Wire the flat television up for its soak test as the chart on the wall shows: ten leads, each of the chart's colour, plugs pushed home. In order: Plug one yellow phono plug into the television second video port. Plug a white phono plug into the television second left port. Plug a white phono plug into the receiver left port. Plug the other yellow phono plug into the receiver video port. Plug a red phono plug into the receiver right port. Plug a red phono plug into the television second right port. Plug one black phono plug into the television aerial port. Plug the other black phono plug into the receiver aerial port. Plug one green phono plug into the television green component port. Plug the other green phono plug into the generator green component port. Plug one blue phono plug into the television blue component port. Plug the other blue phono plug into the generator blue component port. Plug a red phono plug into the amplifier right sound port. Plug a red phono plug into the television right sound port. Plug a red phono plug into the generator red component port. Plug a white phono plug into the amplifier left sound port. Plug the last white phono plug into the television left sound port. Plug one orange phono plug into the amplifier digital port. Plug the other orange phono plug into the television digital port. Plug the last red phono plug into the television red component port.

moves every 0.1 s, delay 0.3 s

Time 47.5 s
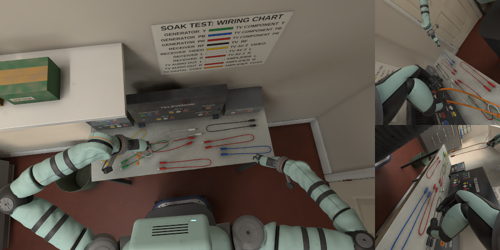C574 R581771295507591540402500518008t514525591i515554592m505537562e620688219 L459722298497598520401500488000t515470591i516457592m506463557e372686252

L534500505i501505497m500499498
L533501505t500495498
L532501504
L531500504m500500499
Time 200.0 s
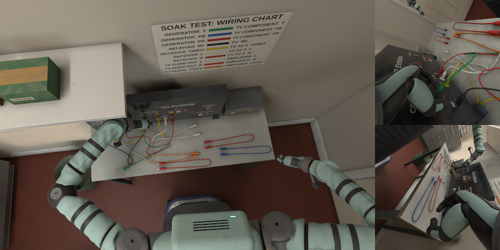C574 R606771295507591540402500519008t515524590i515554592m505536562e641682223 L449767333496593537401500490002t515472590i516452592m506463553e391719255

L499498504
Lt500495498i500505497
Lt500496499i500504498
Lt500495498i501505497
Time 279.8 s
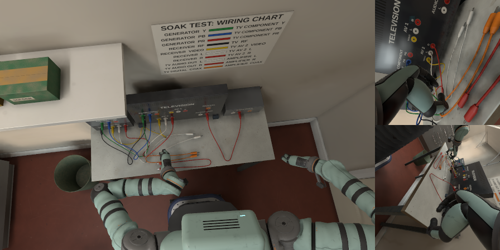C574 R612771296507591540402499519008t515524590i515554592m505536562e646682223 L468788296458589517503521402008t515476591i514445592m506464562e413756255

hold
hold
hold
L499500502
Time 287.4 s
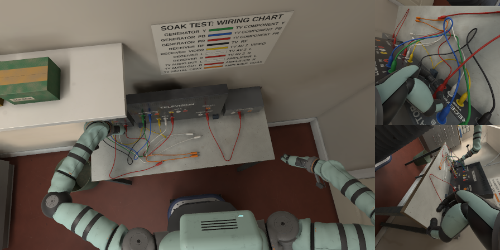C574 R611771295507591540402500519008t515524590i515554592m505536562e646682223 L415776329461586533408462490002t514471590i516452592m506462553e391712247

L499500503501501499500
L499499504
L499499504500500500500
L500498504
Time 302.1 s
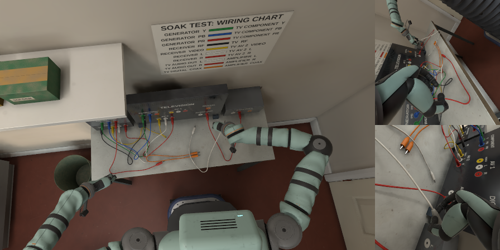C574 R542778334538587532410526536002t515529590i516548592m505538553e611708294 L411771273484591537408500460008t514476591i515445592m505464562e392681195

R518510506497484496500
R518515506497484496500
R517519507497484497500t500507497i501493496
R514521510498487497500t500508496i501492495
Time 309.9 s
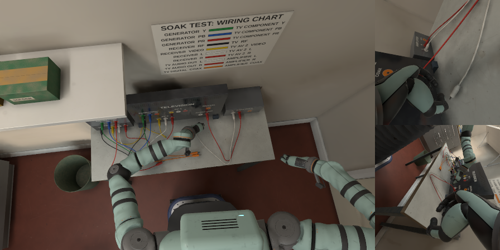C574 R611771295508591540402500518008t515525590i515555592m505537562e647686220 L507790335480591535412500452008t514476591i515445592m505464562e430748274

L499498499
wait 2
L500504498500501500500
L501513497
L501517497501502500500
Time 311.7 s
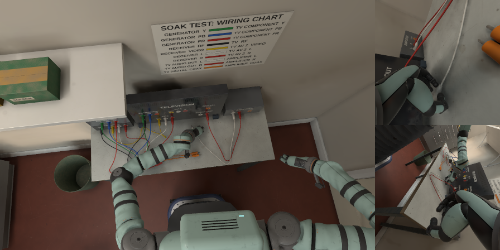C574 R610771295507591540402500518008t515525590i515555592m505537562e647686220 L507802334481591536411500454006t514474590i515447591m505464562e432753271

Lt500500499i500503499m500500499
Lt501496497i501505497m500500497
L499500499t501494497i501507497
L499494499m500500497
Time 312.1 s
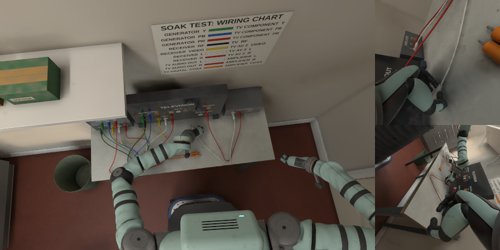C574 R610771295507591540402500518008t515525590i515555592m505537562e647686220 L507802334481591536411500454003t514472590i515449591m505464562e432753271

L499485499t501494498i501506498m500500497
L499480499t501495499i501505499
L499481499t500498500i500502500m500500497
L500486499
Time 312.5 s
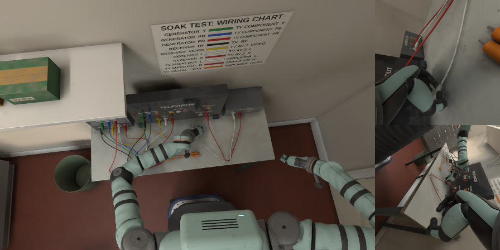C574 R610771295508591540402500518008t515525590i515555592m505537562e647686220 L507800334481591536411500454001t515471589i515451590m505464559e432753271

Lm500500498
Lt501496499i501504499m500499498
hold
hold
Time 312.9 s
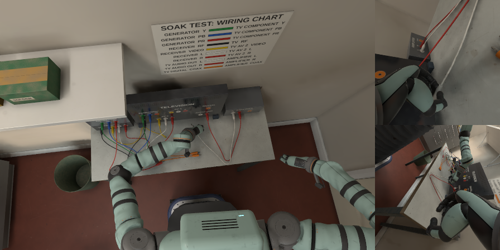C574 R610771295507591540402500518008t515525590i515555592m505537562e647686220 L507794334481591537411500454002t515472590i515451591m505464556e431750273

L500496499500502498500
L502492498501505495500
L504489498502508492500
L505487499502510490500
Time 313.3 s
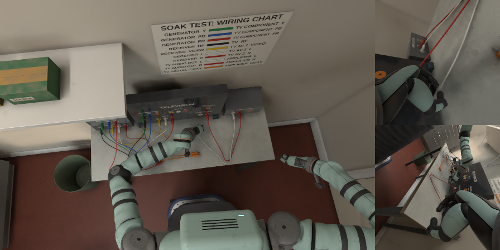C574 R610771295507591540402500518008t515525590i515555592m505537562e647686220 L507794334482591536411501454002t515472590i516451592m505463554e431750273

L506485499502512489500i500504498
L507484499503513488500t500496498
L507484499503512487500t500495498i501505497m500500499
L507485499502512487500t500494497i501506496
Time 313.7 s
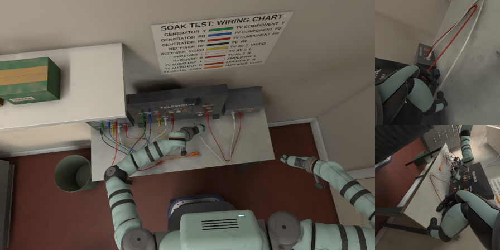C574 R610771295507591540402500518008t515525590i515555592m505537562e647686220 L510789334498592540407513466002t515472590i516451592m505463554e427748272

L507491503502511489500t500493497i501507496
L506499508502508492500t501492497
L505503511501505495500t501494498i501506497
L503506514t501495498i501505497
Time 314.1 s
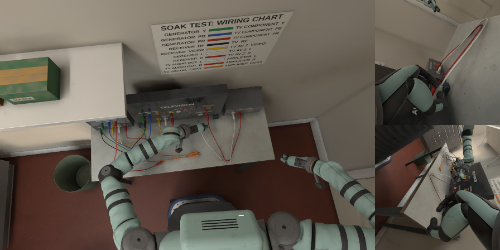C574 R610771295508591540402500518008t515525590i515555592m505537562e647686220 L515783335525588541406533487001t514471590i515452591m505463553e423743273

L501505510
Li501506497
Lt500496498i501505497
Lt500497499i501504498
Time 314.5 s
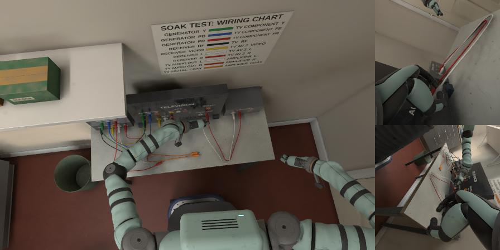C574 R610771295508591540402500518008t515525590i515555592m505537562e647686220 L517786340531586540408537491001t515471590i515452591m505463553e427744274

hold
L500499500501500499500m500500501
L500499501
L500498502501499500500
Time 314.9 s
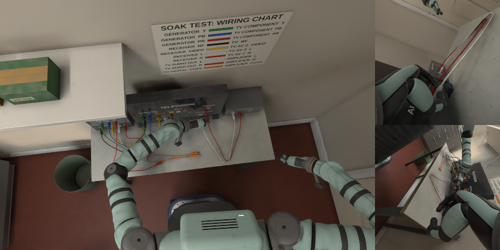C574 R610771295508591540402500518008t515525590i515555592m505537562e647686220 L517786340531586541408537491002t514472590i515452591m505463553e428745274

L499498503
L499499504500500500500
L499499504
L498498503t500496498
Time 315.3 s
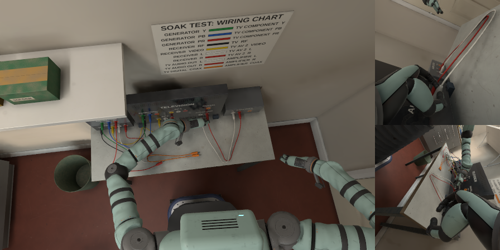C574 R610771295508591540402500518008t515525590i515555592m505537562e647686220 L517786342531585542408538491002t514472591i516452591m505463554e429746274

hold
Lt500495498i501505498m500500499
Lt500494498i501506497
Lt500493497i501507496
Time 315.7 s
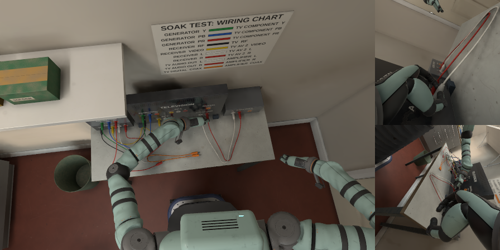C574 R610771295507591540402500518008t515525590i515555592m505537562e647686220 L517786343531585542408538491002t515472591i516452591m505463554e430746275

L499498498t500492497i501508496
L499498495t500491496i501508495
L499498493t500493497i501506497
L499497493t500496498i500504498
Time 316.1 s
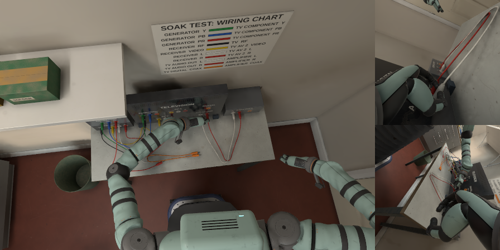C574 R610771295508591540402500518008t515525590i515555592m505537562e647686220 L517786343531585542408538491002t515472591i516452591m505463553e430746275

L499497494i501504498
hold
Lm500500501
hold
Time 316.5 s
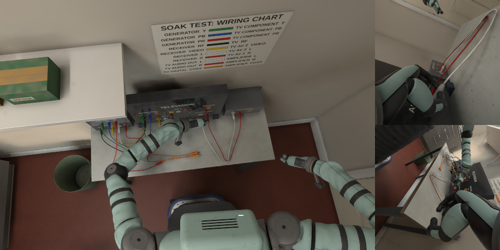C574 R610771295507591540402500518008t515525590i515555592m505537562e647686220 L517786341531585542408538491002t515472591i515452592m505463553e428745274

hold
L500500500
L501502502
L500501503
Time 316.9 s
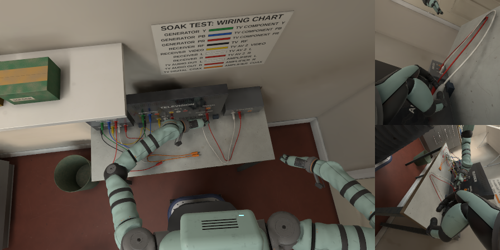C574 R610771295507591540402500518008t515525590i515555592m505537562e647686220 L517786341531585542408538491002t514472591i516452592m505463554e428745274

L499499503
L499498504
L499498504500500500500
L499498503
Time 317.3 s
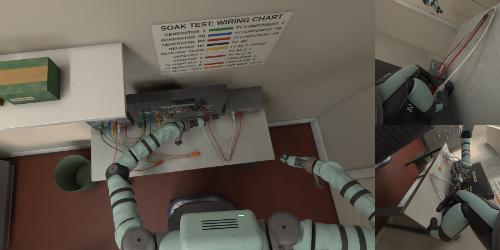C574 R610771295508591540402500518008t515525590i515555592m505537562e647686220 L517787342531586542408538491002t514472591i516452592m505463554e429746274

Li501505497
Lt500494498i501506497m500500499
Lt500494497i501507496
Lt500492497
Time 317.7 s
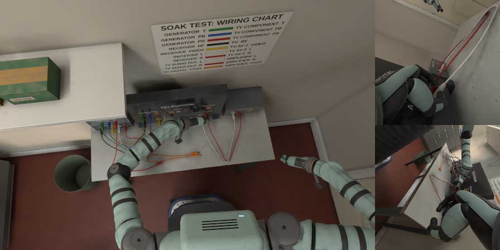C574 R610771295507591540402500518008t515525590i515555592m505537562e647686220 L517787344531586542408537491002t515472591i516452592m505463554e431747275

Lt500492496i501508495
L498497497
L498496494
L498496493t500494497i501506496
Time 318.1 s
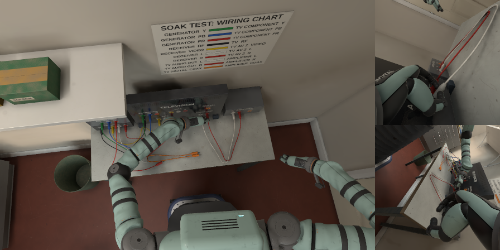C574 R610771295507591540402500518008t515525590i515555592m505537562e647686220 L517787344531586542408537491002t515472591i516452591m505463553e431747275

L498495493t500497499i501504498
L499496494
hold
L500498498m500500501
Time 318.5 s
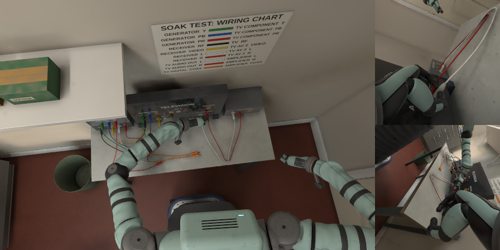C574 R610771295508591540402500518008t515525590i515555592m505537562e647686220 L516786342531586542408537491002t515472591i515452591m505463553e429746274

hold
hold
L500498492
L500499484e493494499
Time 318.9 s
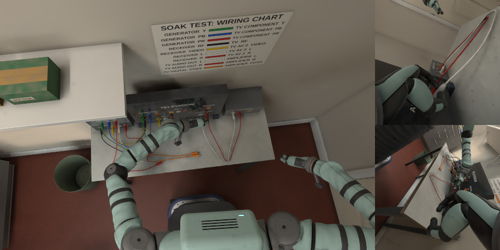C574 R610771295507591540402500518008t515525590i515555592m505537562e647686220 L516785341531586542408538491002t515472591i516452591m505463553e428745274

L495502482500500504500t500496498e490490499
L489505484499500509500t500495498i501505497e490489500
L486508486499501513500t500494497i501506496m500500499e493488502
L485508489499501516500t500493497i501507496
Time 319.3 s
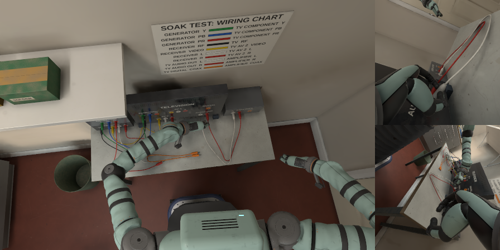C574 R610771295507591540402500518008t515525590i515555592m505537562e647686220 L516786337530586542407537491002t515472591i516452591m505463554e426744274

L485508491499500517500
L484509491500500517500t501492496i502508495
L486512491500500512500
L490517494499500507500t501491496
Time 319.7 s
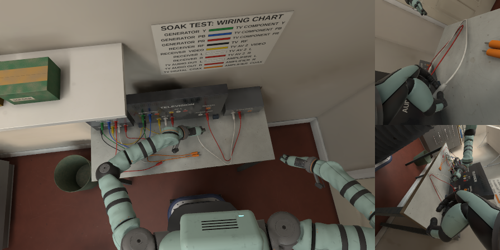C574 R610771295508591540402500518008t515525590i515555592m505537562e647686220 L510790332512591541402516491002t515472591i515452591m505463553e422739274

L495519496t500494498i500507497
L498517498500500501500t500496499i499504498
L499510499t500499499i500502499
Lt501500500i501500500
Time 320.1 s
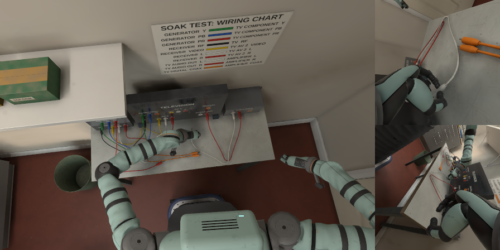C574 R610771295508591540402500518008t515525590i515555592m505537562e647686220 L504797329497591540400501491001t515471590i517452591m505463553e422738274

Lt500501500i501499500
Lt500502500i500498500
Lt500503500i500497500
Lt500505500i500495499
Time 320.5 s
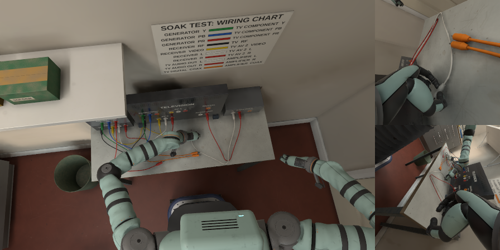C574 R610771295508591540402500518008t515525590i515555592m505537562e647686220 L504801329497591540400500491002t515472590i517451592m505463553e423740274

Lt500504500i500495500m500500501
Lt500502500i499497500m500501505
Li498498500m500500505
Lt500499500i498500500m500500508
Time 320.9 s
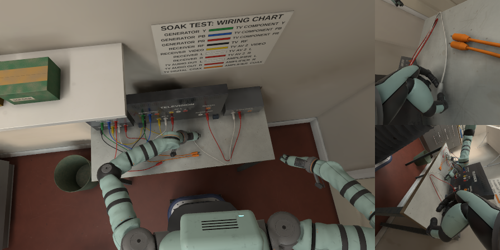C574 R610771295508591540402500518008t515525590i515555592m505537562e647686220 L504801329497591540400500491008t514476590i517448591m505463553e423741274

L499490499t500498499i499502499m500500505
L499479498t500499500i499501500m500500504
L500475497
L500475496
